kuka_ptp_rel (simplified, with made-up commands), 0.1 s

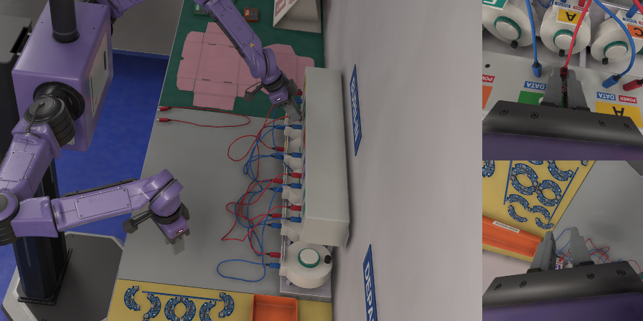R joints 105 102 80 123 -54 -104 15, 386 -415 1034, 14 12 -98, -64 76 0, 26. L joints 131 -2 16 85 -49 -23 63, 669 133 1013, 57 0 -82, 0 100 0, 11. Torso joints 800. Base. Camera 500 -1442 2329, 1 72 -70, 99 7 9

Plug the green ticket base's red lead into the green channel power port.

R: PTP_REL {A1 0.01, A2 0.00, A3 0.03, A4 0.06, A5 0.01, A6 -0.03, A7 0.08}
L: PTP_REL {A1 0.03, A2 0.03, A3 -0.02, A4 0.06, A5 -0.03, A6 0.06, A7 -0.01}
L: GRIP(0.0)
